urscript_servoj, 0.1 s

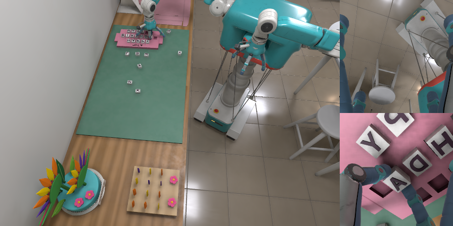R joints 30 123 -57 104 -61 59 -37, 287 -619 35, 0 1 -100, -88 -47 -1, 22, tips 0 -18 123, 90 0 114, 0 18 123, -89 0 114. L joints 124 38 -78 83 -58 97 -16, 417 34 271, 0 0 -100, 0 -100 0, 126, tips 0 73 123, 73 0 123, 0 -73 123, -73 0 123. Torso joints 336. Base. Camera 1206 86 983, -44 -26 -86, -53 85 2
servoj([0.5283, 2.1513, -0.9995, 1.8163, -1.0658, 1.0248, -0.6507]) # right
rq_move(211) # right
set_thumb([0.000, -0.018, 0.123]) # right
set_index([0.090, 0.000, 0.114]) # right
set_middle([0.000, 0.018, 0.123]) # right
set_ring([-0.089, 0.000, 0.114]) # right
servoj([2.1613, 0.6549, -1.3596, 1.4479, -1.0053, 1.7011, -0.2752]) # left
rq_move(0) # left
set_thumb([0.000, 0.073, 0.123]) # left
set_index([0.073, 0.000, 0.123]) # left
set_middle([0.000, -0.073, 0.123]) # left
set_ring([-0.073, 0.000, 0.123]) # left
set_torso([0.336])
set_base([0.000, 0.000, 0.0000])

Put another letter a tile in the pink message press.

servoj([0.5284, 2.1504, -0.9990, 1.8151, -1.0648, 1.0259, -0.6515]) # right
rq_move(216) # right
set_index([0.091, 0.000, 0.114]) # right
set_middle([0.000, 0.016, 0.123]) # right
set_base([0.000, 0.000, -0.0001])
